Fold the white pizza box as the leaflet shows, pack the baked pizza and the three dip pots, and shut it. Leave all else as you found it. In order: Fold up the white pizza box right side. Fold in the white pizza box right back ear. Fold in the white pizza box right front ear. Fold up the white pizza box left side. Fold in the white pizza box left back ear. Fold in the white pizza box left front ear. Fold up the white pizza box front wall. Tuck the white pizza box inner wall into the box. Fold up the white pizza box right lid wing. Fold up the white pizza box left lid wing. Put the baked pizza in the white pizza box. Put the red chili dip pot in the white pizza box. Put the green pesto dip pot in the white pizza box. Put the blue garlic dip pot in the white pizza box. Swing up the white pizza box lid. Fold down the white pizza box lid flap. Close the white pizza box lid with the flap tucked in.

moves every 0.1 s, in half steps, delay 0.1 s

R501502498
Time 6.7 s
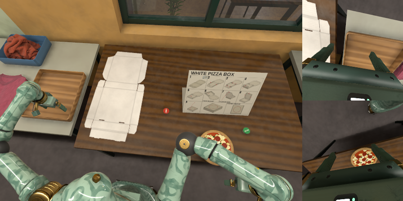C564 R588697243499600500401499516110e530662280 L354712341500600500401500517110e324676277

R499496497 L499494497
R498482496e500486493 L500478496e500482496
R499462494503500499500e499472487 L499460494503500499500e503468495
R500450493e496460483 L500446496e506456494
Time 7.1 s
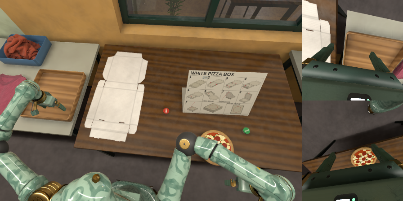C564 R588694243499600500401499516110e530661280 L354709341500600500401500517110e324675277

R500456496e495464485 L499456497e509458496
R501460503e494468487 L500462500e509458496
R501460503e494464487 L499462502e509454496
R500464500e493468488 L500464500e510456499
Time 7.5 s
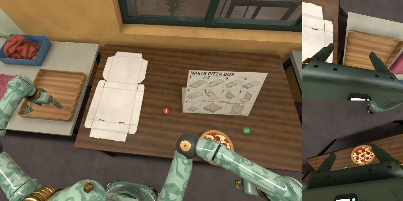C564 R588684242499600501401499516110e530653276 L354699341500600501401500517110e326666276

R500478500499500502500e495480492 L500478500499500502500e510466499
R501494503497500501500 L501496503e506484502
R501502503 Le501496498
hold
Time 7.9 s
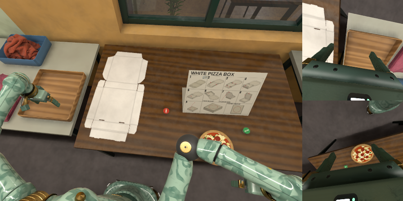C564 R588680242499600500401499516110e529649275 L354695341500600500401500517110e328659276

hold
hold
hold
B503501501
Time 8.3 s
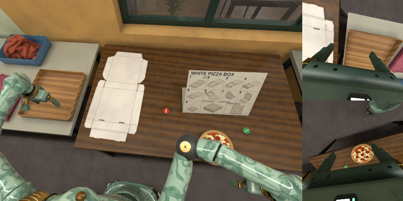C564 R588680243499600500401499516110e529649275 L354695341500600501401500517110e328659276

B506503502
B510506502
B513508503
B516509504
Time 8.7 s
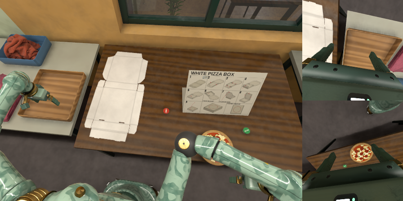C564 R587680247499600500401499516110e527649278 L352695344500600501401500516110e326659278

B518510505
B521511506
B523512506
B524513506
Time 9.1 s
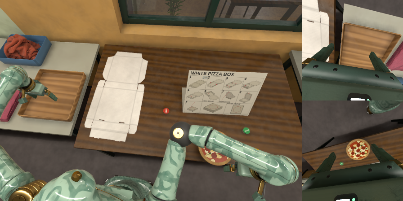C564 R583680257499600500401499514110e523649287 L347695351500600501401500515110e322659284

B524513506
B524513507
B523513506
B522512506
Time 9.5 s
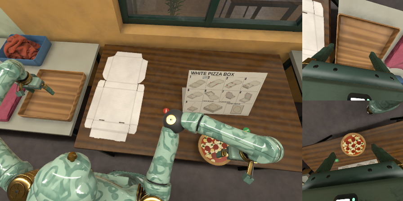C564 R578680271499600500401499513110e518649299 L340695360500600501401500513110e317659293

B520511505
B518510505
B515509504
B512507503
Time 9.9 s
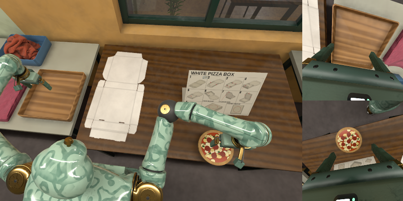C564 R573680282499600500401499511110e513649310 L334695367500600500401500512110e312659300

B509505502
B505502501
hold
hold
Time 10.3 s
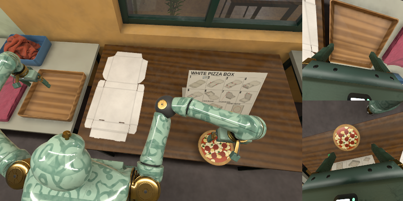C564 R572680286499600500401499511110e510649314 L332695370500600500401500511110e310659303

hold
hold
hold
hold
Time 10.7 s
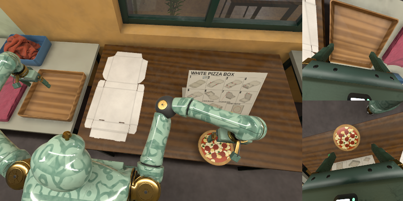C564 R572680286499600500401499511110e511649314 L332695370500600501401500511110e310659303

hold
Re490480496
Re482454491
Re475432479
Re473430476
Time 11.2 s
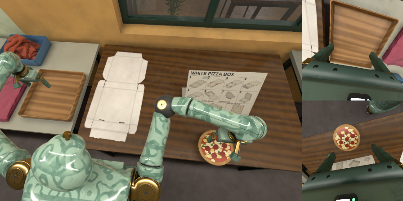C564 R572680286499600500401499511110e509645313 L332695370500600500401500511110e310659303

Re474428469
R500502500e477424462
Re481426455
Re488450466
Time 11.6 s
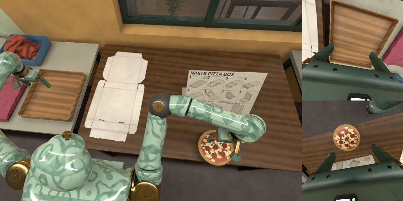C564 R572680286499600500401499510110e504630307 L332695370500600500401500511110e310659303

hold
hold
hold
hold
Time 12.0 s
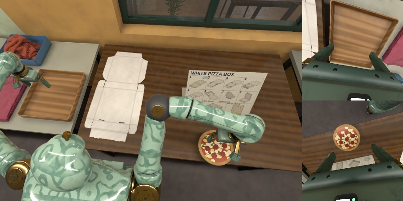C564 R572680286499600499401499510110e502623303 L332695370500600500401500511110e310659303

hold
R502502497500502500500
R504504490497504501500
R506506483496506500500
R510506473492508497500e512518510
R513506465488512497500e516526515
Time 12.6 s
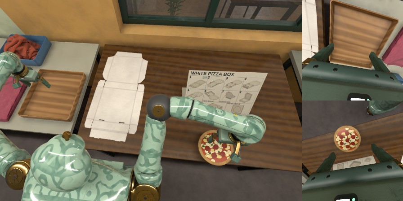C564 R572680284499600498401500513110e503624303 L332695370500600500401500511110e310659303

R515508458486516496500e520532517
R518506450483518494500e521536518
R518502443478520493500e525544521
R518496435475522491500e529552521
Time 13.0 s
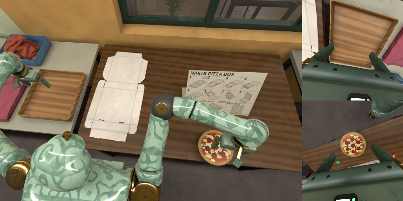C564 R576681276502599488403505523110e507631307 L332695370500600500401500511110e310659303

R516492430473524490500e534562522
R514484426471526486500e536568521
R514474423466528483500e537574516
R509462423462528481500e539582513
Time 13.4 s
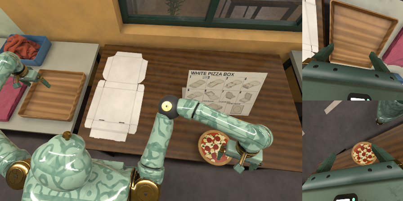C564 R579679262506595469409518537110e514643311 L332695370500600500401500511110e310659303

R504450427459528479500e541588507
R498440432454528475500e542594501
R493428444452526472500e542598494
R486418458448524469500e543604485
